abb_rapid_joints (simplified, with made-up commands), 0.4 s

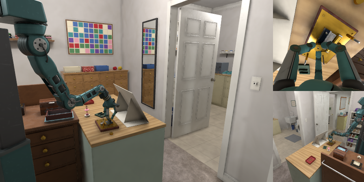R joints 7 19 84 -22 -69 -144, 537 -92 59, 0 1 -100, -76 65 0, 19, tips 0 -18 153, 15 9 152, -16 9 153. Torso joints 806. Base. Camera -422 -773 545, 88 41 -23, 43 -90 1
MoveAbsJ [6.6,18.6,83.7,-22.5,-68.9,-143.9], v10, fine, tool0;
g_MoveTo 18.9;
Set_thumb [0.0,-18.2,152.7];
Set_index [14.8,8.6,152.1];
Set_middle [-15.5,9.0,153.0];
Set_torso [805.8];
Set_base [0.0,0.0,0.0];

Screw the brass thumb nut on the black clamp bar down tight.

MoveAbsJ [3.3,25.0,73.6,-37.2,-85.2,-109.7], v150, fine, tool0;
g_MoveTo 4.1;
Set_thumb [0.0,-8.3,148.6];
Set_index [5.8,2.6,147.1];
Set_middle [-4.5,1.0,147.0];
Set_base [-0.1,0.0,0.0];
